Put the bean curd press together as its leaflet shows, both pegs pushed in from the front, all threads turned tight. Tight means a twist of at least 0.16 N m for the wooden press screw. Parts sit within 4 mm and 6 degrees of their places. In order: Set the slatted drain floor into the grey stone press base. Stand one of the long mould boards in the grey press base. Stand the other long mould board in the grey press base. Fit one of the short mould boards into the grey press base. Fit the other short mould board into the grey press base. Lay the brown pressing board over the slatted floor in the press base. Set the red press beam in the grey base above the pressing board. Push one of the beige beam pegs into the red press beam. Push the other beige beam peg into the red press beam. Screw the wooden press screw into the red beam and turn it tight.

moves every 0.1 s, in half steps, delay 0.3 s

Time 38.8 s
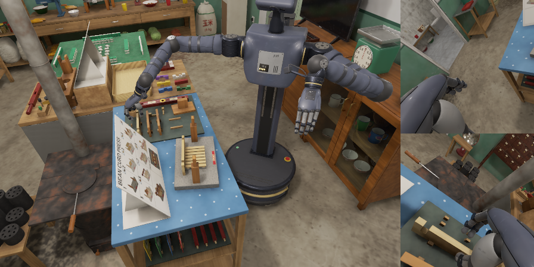C541 R399713532507600502402507479034t515522624i524572626m506571625r490541566l479539560e450646610 L588666449500600500537500593096t515512623i521394624m504394625r487393622l472396602e671651476

R500526500t500505500i500494500m500495500
R500526500t500504500i499494500m500495500
R500522500t500504500i500494500m500495500
R500518500t500504500i500494500m500495500
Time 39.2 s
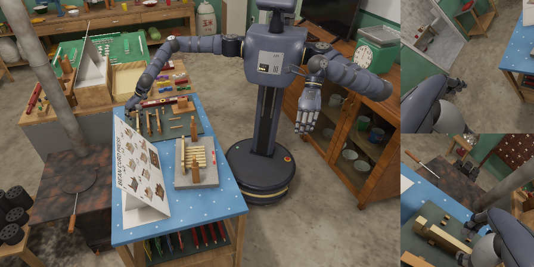C541 R399715532507600502403507479027t515525624i524567626m506568625r490541566l479539560e450647609 L588666449500600500537500593096t515512623i521394624m504394625r487393622l472396602e671651476

R500510500t500504500i500494500m500495500
Rt500504500i500494500m500495500
Rt500504500i500493500m500495500
Rt500499500i500498499m500495500
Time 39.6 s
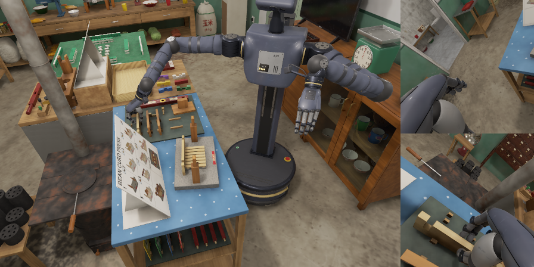C541 R399721532507600502403507478015t515531624i524560626m506561625r490541566l479539560e450648608 L588666449500600500537500593096t515512623i521394624m504394625r487393622l472396602e671651476

Rm500495500
Rm500494500
Rt500508498i499495499m500499499
Rt501513497i499493499m500499498r500500498l500501498
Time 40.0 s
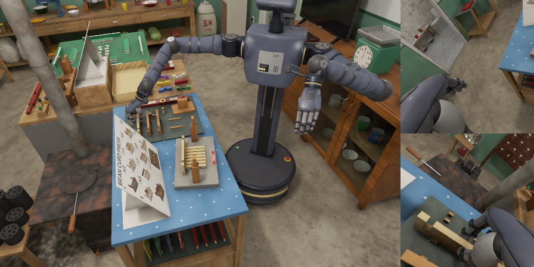C541 R399721532507600502403507478010t515531625i524556626m506556626r490541566l479539560e450648608 L588666449500600500537500593096t515512623i521394624m504394625r487393622l472396602e671651476

Rt501517496i498492498m499497497r500500497l501500497
R500496500t501514496m499495497l501501497
R500482500i498491497r500500497l501501497
R502464499r500500497
